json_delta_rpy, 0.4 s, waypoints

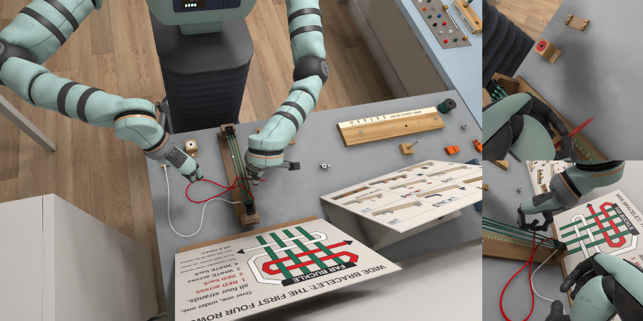R 541 -145 930, 0 0 -100, 71 70 0, 6, tips 14 26 91, 15 53 92, 5 37 62. L 570 31 857, 48 -10 -87, 87 -10 49, 0, tips 14 -31 91, 16 -45 92, 5 -37 62. Base. Camera 790 -153 1596, -35 21 -91, 25 96 12

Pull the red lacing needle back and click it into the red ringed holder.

{"right": {"position": {"x": 0.1, "y": 0.1, "z": -0.1}, "grip": 0.09, "thumb": {"thumb_x": 0.1, "thumb_y": 0.1, "thumb_z": 0.0}, "index": {"index_x": 0.0, "index_y": -0.1, "index_z": 0.2}, "middle": {"middle_x": 0.0, "middle_y": 0.2, "middle_z": -0.5}}, "left": {"position": {"x": -0.5, "y": -0.9, "z": 0.1}, "rotation": {"roll": -0.1, "pitch": -0.3, "yaw": 0.1}, "thumb": {"thumb_x": 0.9, "thumb_y": -4.8, "thumb_z": -2.9}, "index": {"index_x": 1.1, "index_y": 5.3, "index_z": -3.8}, "middle": {"middle_x": 0.0, "middle_y": 0.0, "middle_z": -3.0}}, "base": {"forward": -0.2, "left": 0.1, "turn_left": 0.0}}
